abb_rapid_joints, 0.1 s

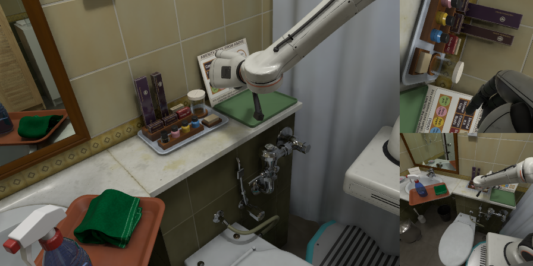R joints -45 7 122 -107 76 28, 575 150 151, 36 -84 -41, 92 40 -1, 55, tips 21 14 177, 21 119 178, 9 62 105, -14 57 94, -31 56 84. Torso joints 390. Base. Camera -34 878 577, 63 -55 -55, -71 -69 -12
MoveAbsJ [-45.0,7.0,121.6,-106.6,75.7,28.0], vmax, fine, tool0;
g_MoveTo 55.4;
Set_thumb [21.4,13.7,176.8];
Set_index [21.1,118.8,178.2];
Set_middle [8.6,62.0,105.0];
Set_ring [-13.9,57.3,94.0];
Set_little [-30.6,55.6,84.5];
Set_torso [389.7];
Set_base [0.0,0.0,0.0];

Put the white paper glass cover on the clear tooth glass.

MoveAbsJ [-46.4,0.0,129.2,-105.8,77.8,27.6], vmax, fine, tool0;
g_MoveTo 55.9;
Set_thumb [21.6,13.3,176.8];
Set_index [21.1,119.0,178.3];
Set_middle [9.1,62.0,104.8];
Set_ring [-13.9,57.2,93.5];
Set_little [-30.3,55.6,84.5];
Set_base [0.1,0.1,0.0];
